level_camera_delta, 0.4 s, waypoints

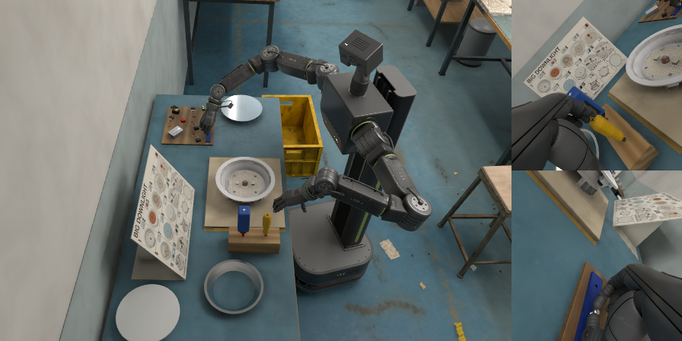R -157 1410 1527, -20 98 -3, -20 -7 -98, 1, tips 14 28 90, 16 46 92, 5 37 60, -8 35 53, -18 33 47. L 179 1186 921, 0 100 0, 99 0 -16, 81, tips 13 10 103, 18 -89 104, 3 -90 105, -11 -90 102, -24 -88 86. Base. Camera 1410, 4 74 68, 100 -5 0

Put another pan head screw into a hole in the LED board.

R500489499500500500499t500502499i500498499m500500501r500500500l500500501 L500500500t500500500 B500500500
